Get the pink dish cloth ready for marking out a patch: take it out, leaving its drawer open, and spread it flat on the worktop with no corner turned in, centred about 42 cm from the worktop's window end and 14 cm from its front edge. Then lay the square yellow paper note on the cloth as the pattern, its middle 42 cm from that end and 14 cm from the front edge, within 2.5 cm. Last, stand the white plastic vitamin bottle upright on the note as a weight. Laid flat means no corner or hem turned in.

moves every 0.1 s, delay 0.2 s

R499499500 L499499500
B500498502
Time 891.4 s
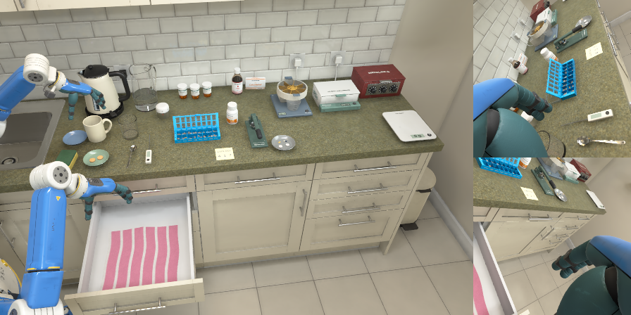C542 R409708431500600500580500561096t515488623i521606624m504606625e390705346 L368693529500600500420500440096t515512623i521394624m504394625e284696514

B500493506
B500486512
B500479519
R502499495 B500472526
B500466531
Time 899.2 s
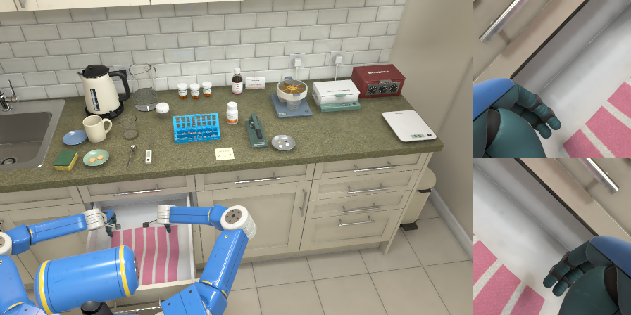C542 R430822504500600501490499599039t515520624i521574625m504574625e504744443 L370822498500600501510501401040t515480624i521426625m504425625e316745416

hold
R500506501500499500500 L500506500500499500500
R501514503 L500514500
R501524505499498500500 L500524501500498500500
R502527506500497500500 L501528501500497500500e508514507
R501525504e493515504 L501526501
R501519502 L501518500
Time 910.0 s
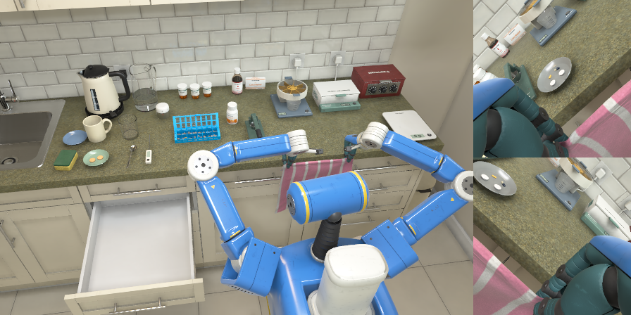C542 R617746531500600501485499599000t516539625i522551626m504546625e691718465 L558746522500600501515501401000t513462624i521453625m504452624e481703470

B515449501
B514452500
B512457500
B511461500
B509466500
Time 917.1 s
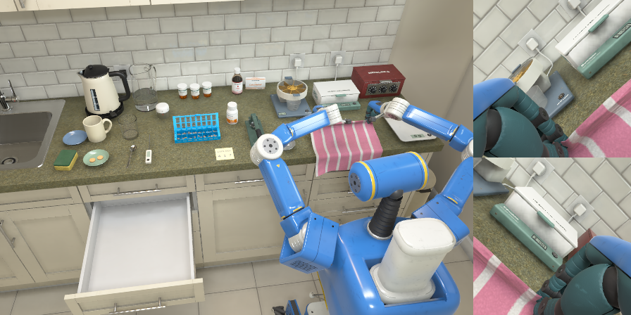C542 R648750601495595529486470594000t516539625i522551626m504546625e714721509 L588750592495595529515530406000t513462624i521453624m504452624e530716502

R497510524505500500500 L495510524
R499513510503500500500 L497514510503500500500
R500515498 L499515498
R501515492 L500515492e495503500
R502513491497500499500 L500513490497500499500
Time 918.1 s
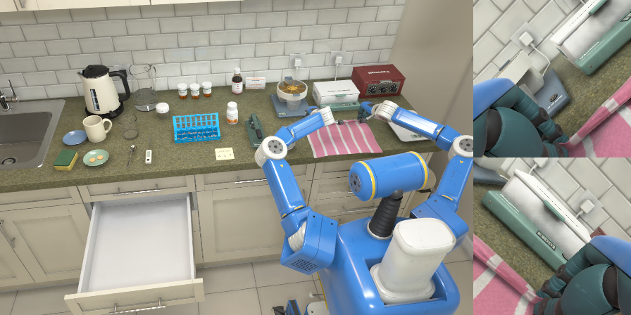C542 R646761612496597524486476596000t516539625i522551626m504546625e707725516 L587761603496597524515524404000t513462624i521453625m504452624e534722507

R500504504488500498500t503529486i497482491m500497496 L499504504488501499500t506472487i498514492m500503497
R500504505t500502497i499505499m500514501 L499504505t503499498i500491500m500486501
R500504506t499481500i499521500m500526502 L499504505t502518501i500477502m500476502
R500504506t499477500i499522500m501524501 L498503506t503523501i500473501m501479501
R499503506t500478500i499524499m501523500 L499503506t502522501i500472500m501479500
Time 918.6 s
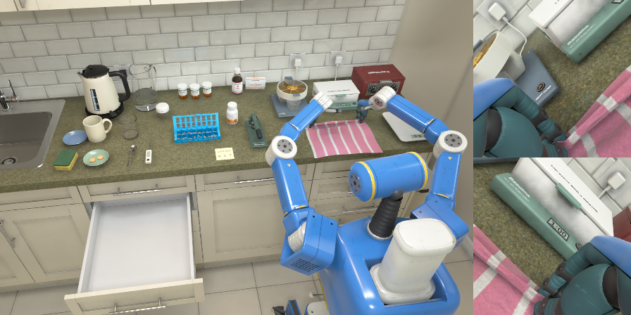C542 R646762613499600503485497599000t515540624i522554625m504553624e698726521 L586762604499600502515502401000t513461623i521449624m504445624e542725511

R498503506t500483500i499516498m500511500 L499504506t501516500i500480498m500491500
R498503505t500488500i499506499m500503500 L500503505t501512499i500489498m500497500
R498503505t500491500i500498500m499498500e492500503 L500503505i500502500m500502500
R499503505t500501500i501499501m499500500 L500503505t500499500i500502501m499500500
R498503505t501517498i500493500m500497499 L500503506t501481499i500509501m500503500
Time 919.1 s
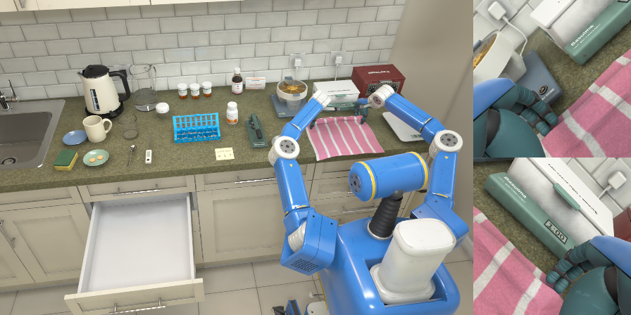C542 R646762617500600502485498599048t515516624i520581624m505577625e695726522 L585762607499600502515502401050t515485623i521416624m504423625e545726512

R498503506t503533494i500485498m500493498 L500503506t502465493i500517498m500507498
R498503507t504542486i499476494m501488497 L500503507t504456484i499525494m501512496
R499502506t503528490i500482496m500490498 L500502506t503472489i499519495m500511497
R498500504t498475506i501512503m500507503 L500501505t498527507i500488503m500493503
R498500504t497465509i501518504m500512504 L500500504t497537510i501483504m500488504
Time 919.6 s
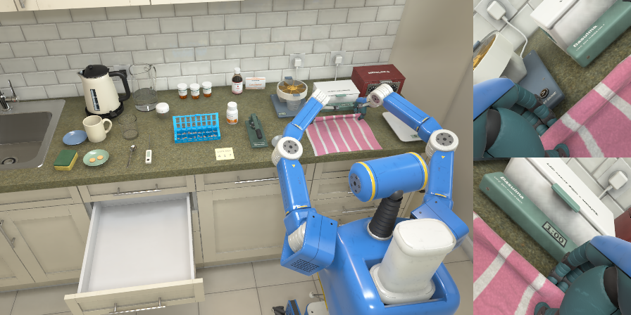C542 R646763620500600502485498599001t517548616i520562622m504567622e692727524 L585763610499600502515502401000t518450615i520438622m505434622e548728513

R498500505t498465507i501519503 L499501505t498537508i501481504
R499502506t499485502i500512501m500506501 L499503505t499515502i501487502m500493502
R499503506t500493500i500499500m499500500 L499503506t500507500i501500500
R498498504i500495500m500498500 L499498505i500504499m499491501
R499490501t500496499i500498499m500501499 L499491502t500504500i500502499m499487501
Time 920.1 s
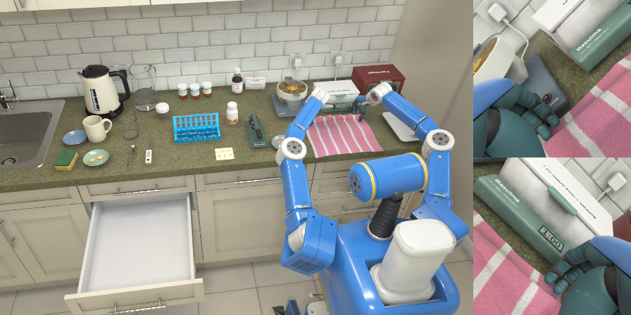C542 R645762622500600503485497599050t515515625i522582626m504578626e689728525 L585762612499600503515503401046t515485625i521419626m505429625e552729513

R500479491 L501481492t500501500m499486501
R501471478t500501500i500501500 L503472478500500499500t500499500m500489501e485480492
R503471460t500503500m500501500 L505470461t500497500m500498500e469473486
R504477447 L507476447m500504500
R504487440e542485470 L510487440m500506499
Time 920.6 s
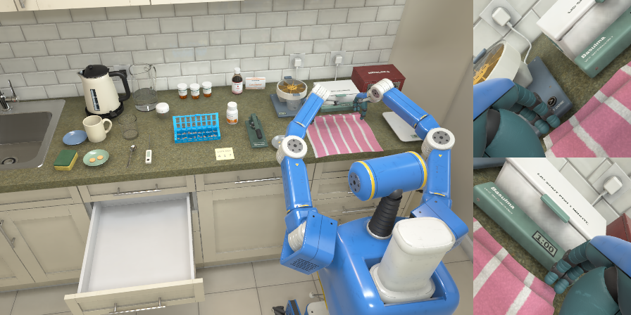C542 R646754618500600502485498599051t515512624i522579625m504578625e695722521 L586755609500600502515502401054t515487625i522422625m504415626e547722510

R502495438e539489469 L513494440
R500500438e535492470 L515500440
R499501441e529496473 L515501443
R498501452e521498479 L512501453
R498501465e513499486 L508501467
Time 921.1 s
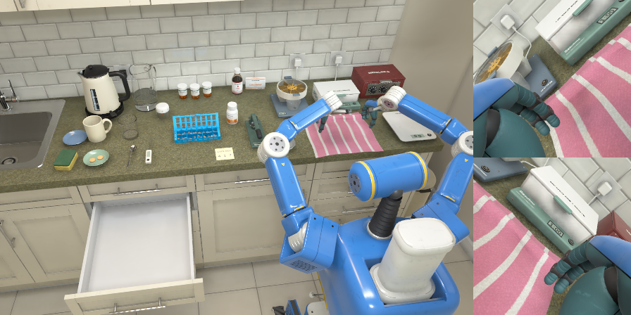C542 R648750589500600503485497599049t515514624i521578626m504579625e714717506 L592750580500600503515503401049t515485625i522421625m504421625e530712500

R498500482 L504500483
hold
R499500499 L500499499
hold
hold
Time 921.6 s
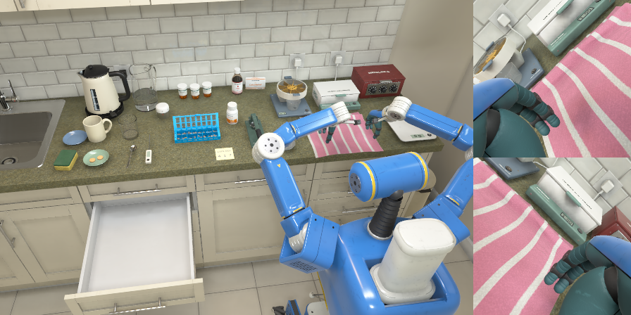C542 R648751577500600503485497599049t515514624i521578626m504579625e718717502 L596751569500600502515502401049t515485625i522421625m504421625e528711498

hold
R500505498 L500506498
R501512497 L501513497
R502520495 L501520496
R502522495 L501523495
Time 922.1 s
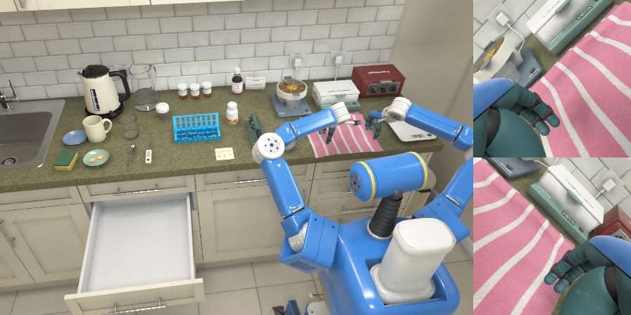C542 R648754576500600502485498599049t515514624i521578626m504579625e719718502 L596754569500600502515502401049t515485625i522421625m504421625e528712499

R501520496 L501520496
R499514497 L500515497
R500507494 L500507494
R500502489 L500502489
R501502487 L501503487
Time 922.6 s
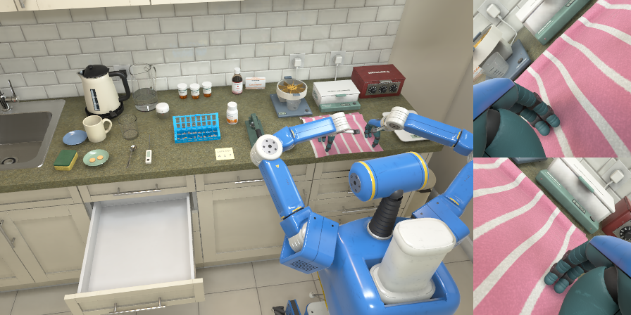C542 R649762575500600503485497599048t515515624i521578626m504579625e721720501 L597762567500600502515502401048t515484624i522421625m504421625e527715500

R501501488t500498501 L501501487t500503500e498495496
R501492492 L500492491
R502481497t500491501i500506500m500506500 L498481496t500511500i500494500m500495500
R509470507502500500500 L488470504503500501500t500508500
R517464515504499501500t500496500e500493494 L477464510505500501500t500504500
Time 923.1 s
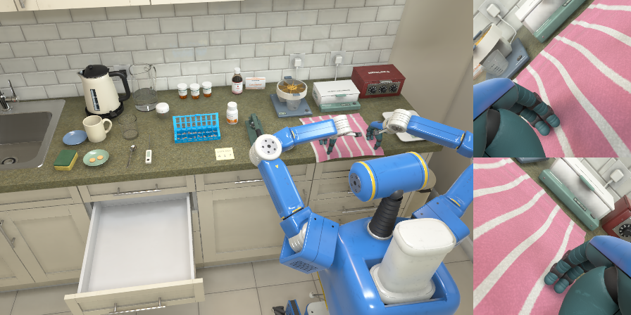C542 R650759571500600502485498599051t515513625i522580626m504580625e723720499 L597759563500600502515502401052t515487624i522420625m504420625e526712498

R527466524506500501500 L465466516506500501500
R533470529507500501500 L459470519507500501500
R531477527506500500500 L462477518506500501500
R523483520505500500500 L472483514505500500500
R512490511 L485490507503500500500e494499495
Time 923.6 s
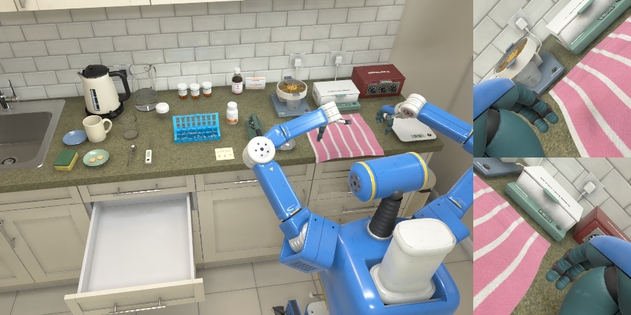C542 R663745583498599511485489598060t515509625i522584626m504584625e725719496 L582744571498599511515512402060t515491624i522416625m504416625e518711492

hold
hold
hold
hold
L499499499
hold
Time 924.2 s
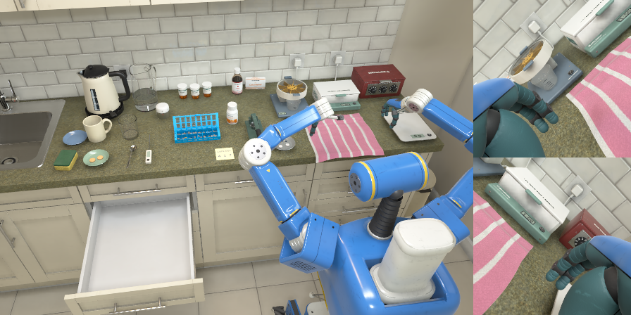C542 R666742586498599513485487598060t515509625i522584626m504584625e725719496 L578742573498599514515514402060t515491624i522416625m504416625e517710490

Lt500502501i499497501m500505499
Lt500509501i497490501m501521490
Lt500516500i495484500m501534472
Lt500517498i495484497m502532457
Lt501512498i498489498m500517465
Li498494498m501506479
Li499498499m501502493
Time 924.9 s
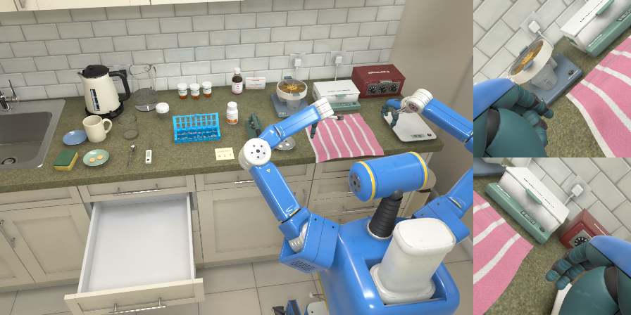C542 R666742586498599513485487598060t515509625i522584626m504584625e725719496 L578742573498599514515514402067t515508624i517398625m505453588e516710490

Lt500501500i499500500m500501496
hold
R502497497 L497498497500503500500t499489501i499518502
R507496494500502500500 L493497494500507500500t500487502
R516493489499504500500 L485495489499514501500t500487501i500514501
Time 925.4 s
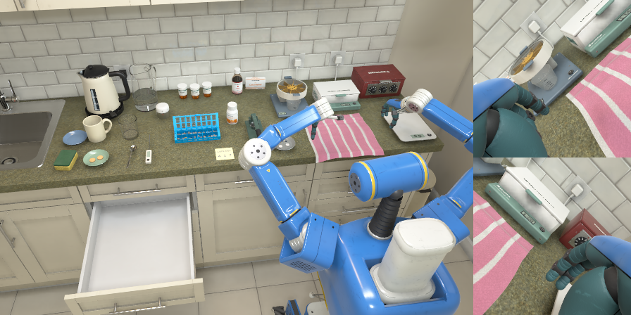C542 R666742586498599513485487598060t515509625i522584626m504584625e725719496 L578742573498599514515514402071t515512623i516395624m506456575e516711490

R525490484498506500500 L477492484498523502500t500492501i500511500
R535487479497508500500 L469490478498532502500i500511500
R543486474497510500500 L463488474497538502500t500497498i500511500
R547485472497511500500 L458487472497542502500t500493499i500512500
R549484471496512501500 L457487471496544502500t500492500i500513500e475517477
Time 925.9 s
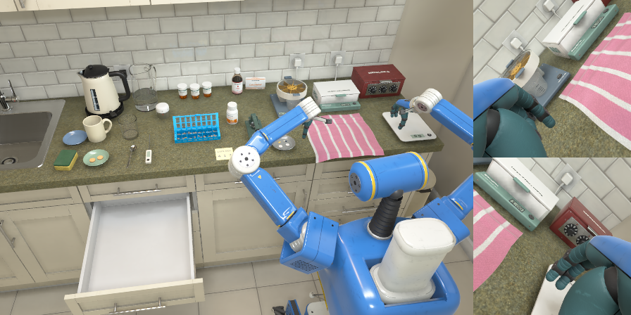C542 R678739580499599510494490599060t515509625i522584626m504584625e731720487 L568740565500599512478511403043t515497625i515421626m506456575e501717479

R550484471496512500500 L458487471496545502500t500489500i500506500e483514485
R551485471496512500500 L459487471496545503500t500489500i500506500e491512494
R549485473496511500500 L459488472497545503500t500490500e497510503
R547486474496511500500 L458490474497545504500t500489500e503506511
R540487477497509500500 L456494479498545506500t500498499i500503499e507504515
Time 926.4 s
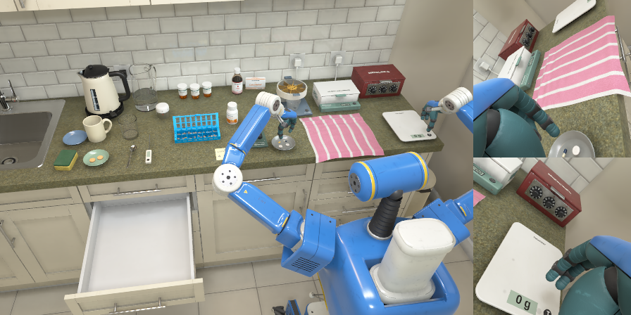C542 R703732566500600505515496599060t515509625i522584626m504584625e738723474 L548734551502600505417504444023t515482625i515433626m506456574e493724472

R532490481497507500500 L454500484500545509500t500490497i501512496m500500498e511502519
R521493488498505500500 L456505491503542511500t500495500i500500499m501500500e512501519
R511496494 L460510498504536511500t500497501e510498514
R504497497 L463512503506532512500t500499501i499494502m500500501e509486504
R501498498 L462514504507532512500t501492498i501508499m500500499e510474495
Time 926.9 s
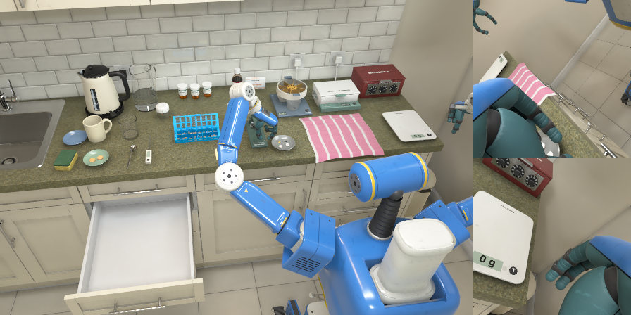C542 R720728557499600500527500596060t515509625i522584626m504584625e740724469 L526733543493599509401492514009t515472624i516440624m506456574e496725478

L458515504509534513500t502480493i503520493m500500497e510472491
L454517505510536514500t500501500i500498500m500500501e506480492
R500498499 L450519507511539515500t499507502m500500501e500493494
L449521508511540515500e494502493
L452519507510537513500i499495501
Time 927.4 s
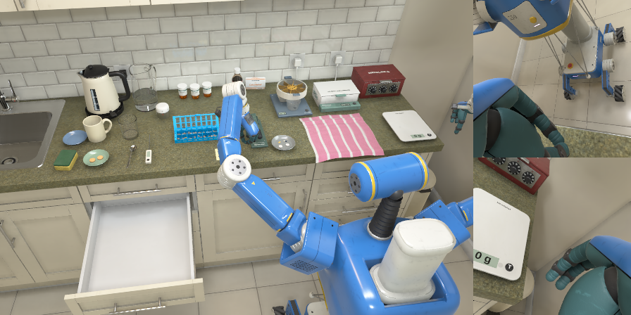C542 R721727557499600500527500596060t515509625i522584626m504584625e740724469 L505741546483594529429467562000t516464622i516444623m507456574e499716475

L460515505508531511500
L471510503506523509500
L483506502504514506500
L493502501502507503500
L498500500
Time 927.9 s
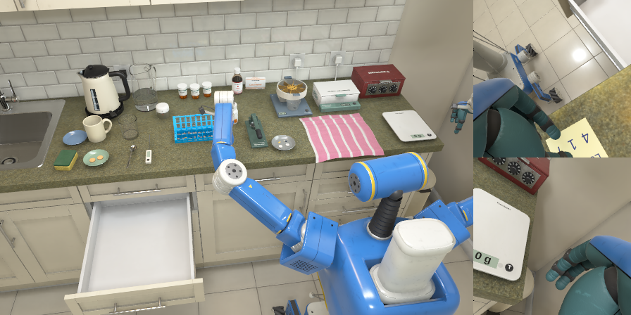C542 R721727557500600500527500596060t515509625i522584626m504584625e740725469 L485749549487586550476448582009t515470624i515436625m507456574e495719471

hold
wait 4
L501499499
hold
hold
hold
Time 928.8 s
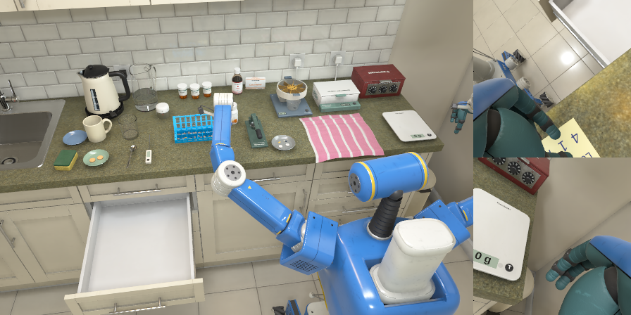C542 R721727557500600500527500596060t515509625i522584626m504584625e740725469 L485750550487585551480447583009t515471624i515436625m507456574e495719470

L502502504
L503507510501500500500
L506514517
L507517521
L506518518
L503516511
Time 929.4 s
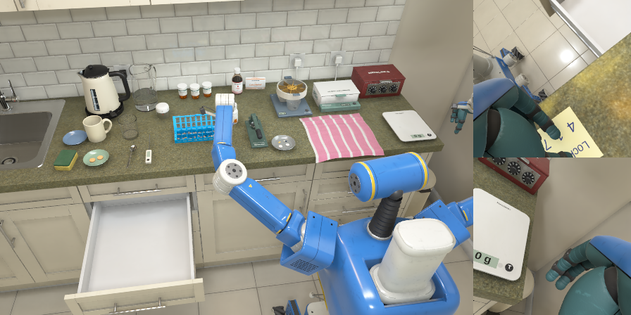C542 R721727557500600500527500596060t515509625i522584626m504584625e740725469 L487755556488585552480447582009t515471624i515436625m507456574e497721475

L501512504
L501507499
L501503493e496498493
L501501486e493497487
L502500480i499497501e490498482
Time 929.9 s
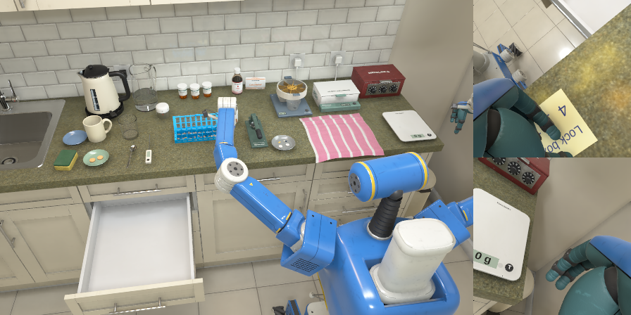C542 R721727557500600500527500596060t515509625i522584626m504584625e740724469 L488761559487584552480446582008t515471624i516439624m507456574e496722477

L502500477i499496501e489500479
L502500476i499495502e489500479
L502499478i499494502e490501481
L501498484i499493502e494500487
L500496489500500500500
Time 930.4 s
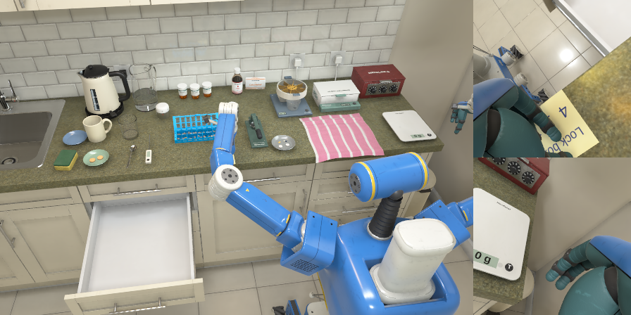C542 R721727557500600500527500596060t515509625i522584626m504584625e740725469 L489761549487584552480446582008t515471624i516439625m507456574e491722466

L501491488504500500500i499493501
L502488482510502501500i499494501
L503490469519504503500i500499500
L504496458527505505500i500503499
L504504457532505506500
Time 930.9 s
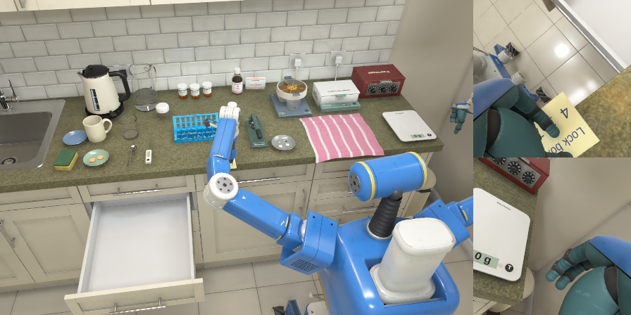C542 R721727557500600500527500596060t515509625i522584626m504584625e740725469 L490757541487577563484436575012t515471624i515432626m507456574e487722452

L504510464532504505500
L504517476531503504500i500501500
L503520487528502504500
L502518495521501503500
L501512499513500501500e504510480
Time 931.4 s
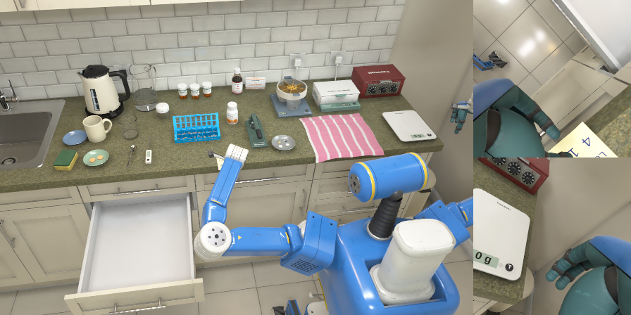C542 R721727557500600500527500596060t515509625i522584626m504584625e740725469 L492762527485532594495405532010t515471624i515435625m507456574e485734413

L501506501506500500500
hold
hold
hold
L499499502
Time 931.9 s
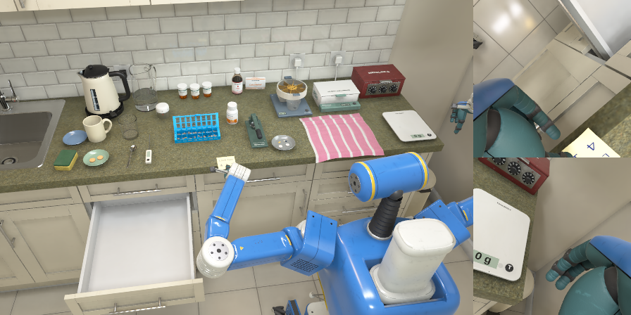C542 R721727557500600500527500596060t515509625i522584626m504584625e740724469 L493765527485520597497402520010t515471624i515435625m507456574e486737408

L499499506
L500500510
L500500513
L499499512
L500499508
L500499504
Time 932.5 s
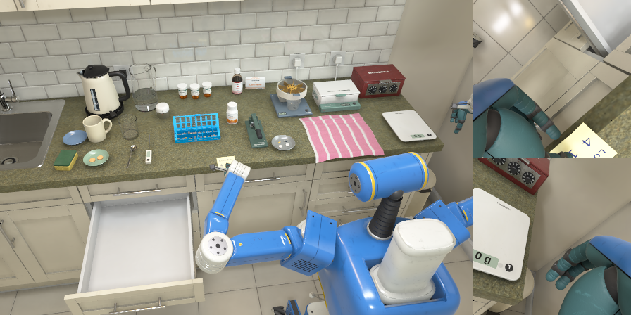C542 R721727557500600500527500596060t515509625i522584626m504584625e740724469 L492765532485521597497402520010t515471624i515435625m507456574e485735413

hold
hold
Lt500496500i501505500
hold
Lt500496500i501506500
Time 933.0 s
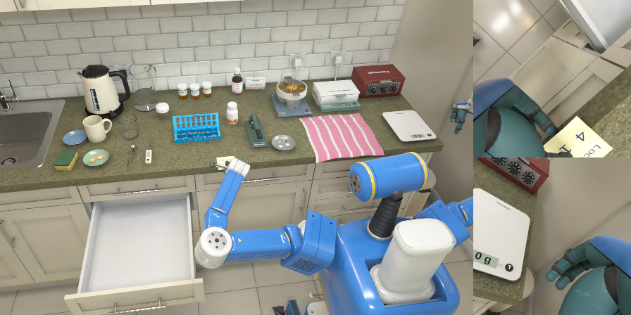C542 R721727557500600500527500596060t515509625i522584626m504584625e740724469 L492765534485521597497402520009t515470624i515436626m507456574e485734414

Lt500496500i501505500
Li500505500
Lt499496500i500505500
Lt499496500i500506500
Lt500496500
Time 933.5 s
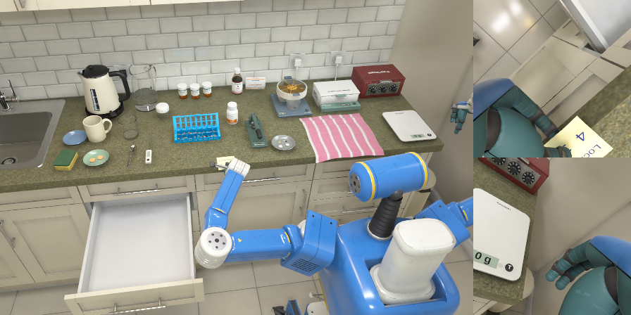C542 R721727557500600500527500596060t515509625i522584626m504584625e740724469 L492765534485521597497402520000t515464624i516445626m507456574e485734414

Lt500496500i501506499
Lt500496500i501506498
Lt500495500
Lt501495499i501504499
Lt501490498i501506498m500500498
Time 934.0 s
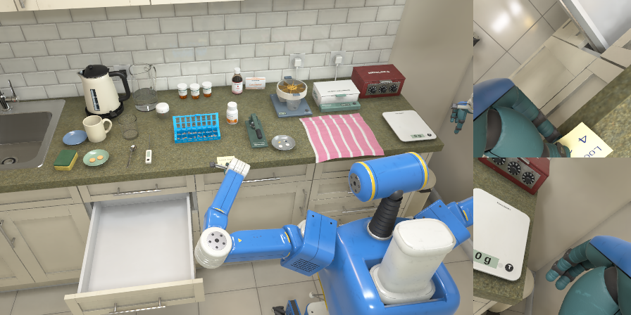C542 R721727557500600500527500596060t515509625i522584626m504584625e740724469 L492765534485521597497402520000t515463626i517450625m507456574e485734414

Lt501490497i501507498m500500497
Lm500500497
L500497499m500500497
L501492498m500500497
L503485497
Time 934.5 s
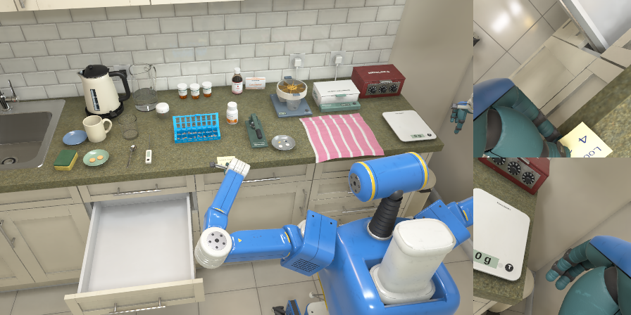C542 R721727557500600500527500596060t515509625i522584626m504584625e740724469 L492765534485521597497402520000t515462626i517449625m507456570e485734414

L507475497
L512468497
L523468501498501500500
L535471506496501500500
L548477512493501499500
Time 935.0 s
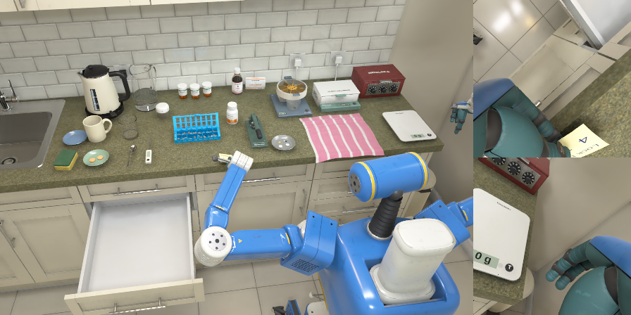C542 R721727557500600500527500596060t515509625i522584626m504584625e740724469 L497754533485521597497402521000t515463626i517449625m507456568e484733417

L556481516492501499500
L559484518492501499500
L559485517492501499500e513473559
L559485517492501499500e519471558
L559485517492501499500e525471556
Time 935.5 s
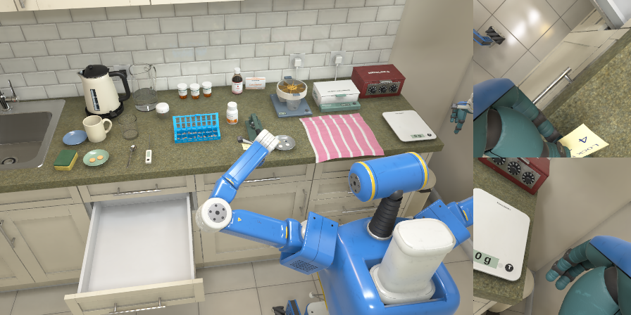C542 R721727557500600500527500596060t515509625i522584626m504584625e740724469 L523745541487534593495406534000t515462626i517449625m507456568e485722442

R500499499500501500500 L559486517492501499500e530474555
L559488518493501499500e535477553
L558493521494501499500e539480551
L557498524494501499500e542484548
L556502525495500499500e545488546
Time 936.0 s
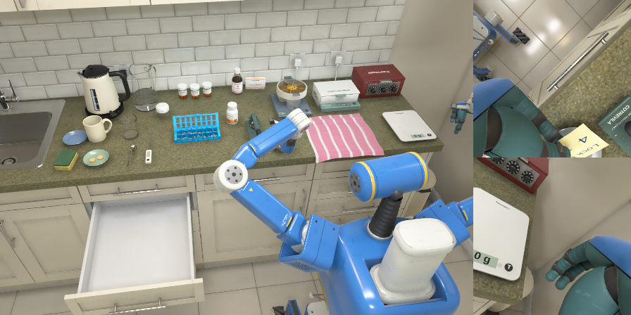C542 R721727557500600500528500596060t515509625i522584626m504584625e740724469 L553740552489546588495411546000t515462626i517449625m507456568e500709470

L555505527496500499500e547493543
L555506527496500499500e549496540
L555506527496501499500e553499538
L555506527496501499500e555502534
R499498498 L555506527496500499500e559506531
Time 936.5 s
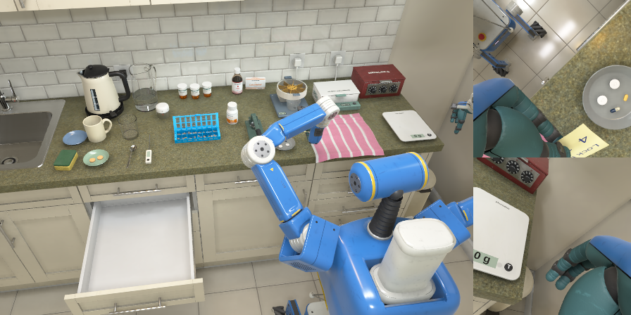C542 R721727557500600500528500596060t515509625i522584626m504584625e740724469 L581743566489554583494416554000t515462626i517449625m507456568e524705491

L555506527496500499500e563509528
L555506527496500499500e567513524
L553505527496501499500e570516518
L550506525496501499500
L540508520
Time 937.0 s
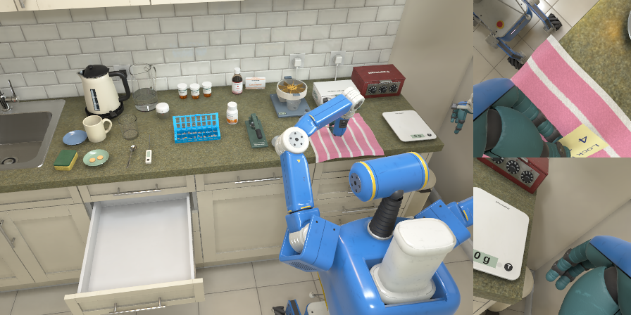C542 R721727557500600500528500596060t515509625i522584626m504584625e740724469 L608747581490562578493421561000t515462626i517449625m507456568e556710505

L529511514499500500500
L515511507
L505512502
L499509500
L497506499500500499500
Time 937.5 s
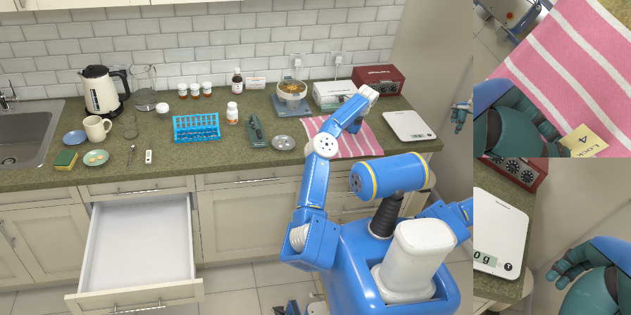C542 R721728557500600500528500596060t515509625i522584626m504584625e740724469 L622753588490564576493423564000t514462626i517449625m507456568e576718508

L498503498
hold
hold
L499498499
hold
hold
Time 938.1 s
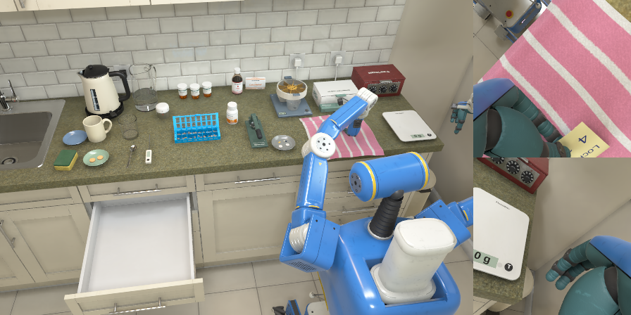C542 R721727557500600500528500596060t515509625i522584626m504584625e740724469 L622755588491564576492423564000t514462626i517449625m507456568e574719509

Lt501492498i501505498
Lt501498499i500499500m500500502
Lt501504499i499490501m500500505
Lt500506499i498488500m500500506
Lt500506499i498486500
Lt500504500i499493499
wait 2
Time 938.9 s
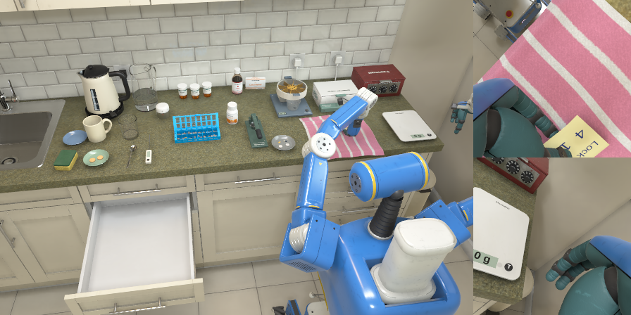C542 R721727557500600500528500596060t515509625i522584626m504584625e740724469 L622755588491564576492423564006t515468624i515439626m507456575e574719509

L499499496
L500500490t500499500i500501500
L500500482
L501500474e482487497
L501493470500500500500
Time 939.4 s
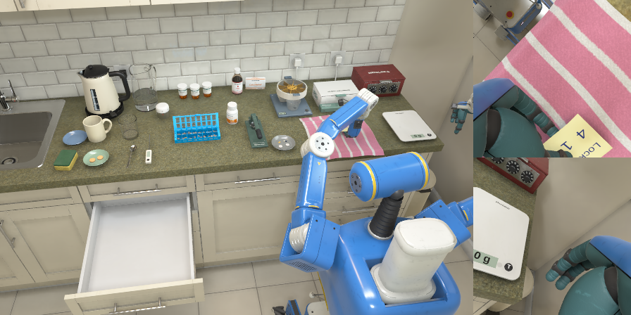C542 R721727557500600500528500596060t515509625i522584626m504584625e740724469 L622756584491564576492423564007t515469625i515438626m507456575e571718508

L502480469
L502466472
L502457474
L501457478
L501465483e507485488
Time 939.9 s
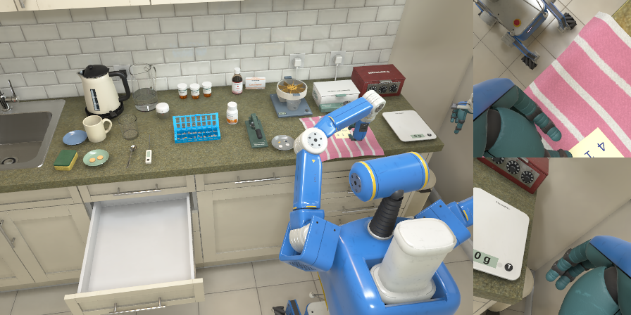C542 R721727557500600500528500596060t515509625i522584626m504584625e740724469 L624745571491564576492423564006t515469625i515438626m507456575e565709504

L500478490e506490492
L500489495
hold
hold
hold
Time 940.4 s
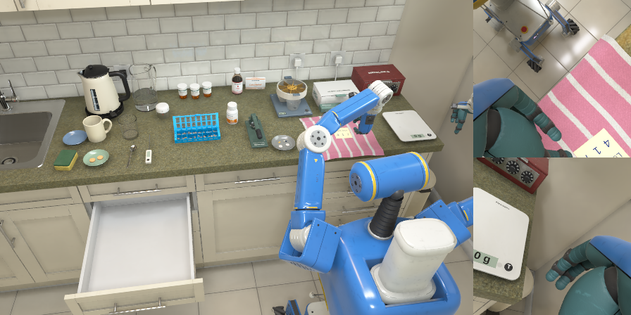C542 R721727557500600500528500596060t515509625i522584626m504584625e740724469 L624735566491564576492423564006t515469625i515438626m507456575e567704501

hold
hold
L498499499
L497499499
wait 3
B501500500
